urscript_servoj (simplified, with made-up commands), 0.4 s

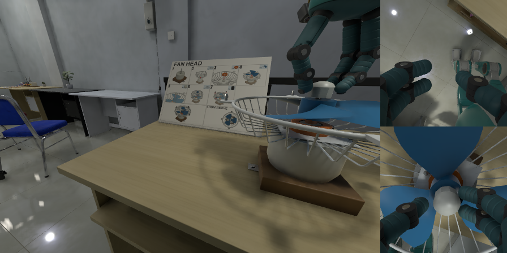R joints 102 89 -57 130 -74 94 -20, 389 -247 186, 0 -1 -100, -5 -100 0, 32, tips 0 -25 145, 12 24 146, -12 24 146. L joints 122 94 -58 127 -56 104 -22, 351 254 295, 0 0 -100, 1 -100 0, 25, tips 0 22 145, 12 -21 146, -12 -21 146. Torso joints 386. Base. Camera 188 -11 195, 93 -11 -34, -12 -99 0
right: servoj([1.7775, 1.5530, -0.9910, 2.2718, -1.2871, 1.6443, -0.3437])
right: rq_move(191)
right: set_thumb([0.000, -0.025, 0.145])
right: set_index([0.012, 0.024, 0.146])
right: set_middle([-0.012, 0.024, 0.146])
left: servoj([2.1264, 1.6358, -1.0121, 2.2204, -0.9829, 1.8235, -0.3756])
left: rq_move(204)
left: set_thumb([0.000, 0.022, 0.145])
left: set_index([0.012, -0.021, 0.146])
left: set_middle([-0.012, -0.021, 0.146])
set_torso([0.386])
set_base([0.000, 0.000, 0.0000])

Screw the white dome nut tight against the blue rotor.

right: servoj([1.7336, 1.5509, -0.9423, 2.2774, -1.2888, 1.6567, -1.2690])
right: set_index([0.012, 0.023, 0.146])
right: set_middle([-0.012, 0.023, 0.146])
left: servoj([2.1240, 1.6360, -1.0136, 2.2220, -0.9844, 1.8214, -0.3762])
left: rq_move(203)
left: set_thumb([0.000, 0.021, 0.146])
